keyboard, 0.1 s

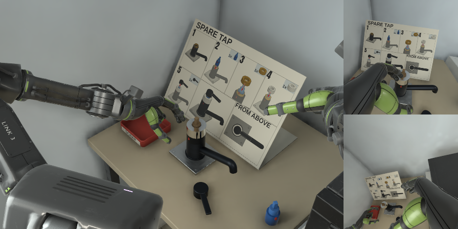R 204 490 557, -58 55 60, 79 22 57, 96, tips 15 -12 123, 21 106 124, 4 106 125, -13 107 122, -28 104 102. L -5 812 824, 63 73 -26, -41 3 -91, 67, tips 15 -6 125, 24 -88 125, 7 -88 125, -10 -41 66, -21 -40 59. Base. Camera 983, -1 68 73, 100 1 0

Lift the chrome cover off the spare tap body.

L> d11 r1 w17 q3 x1
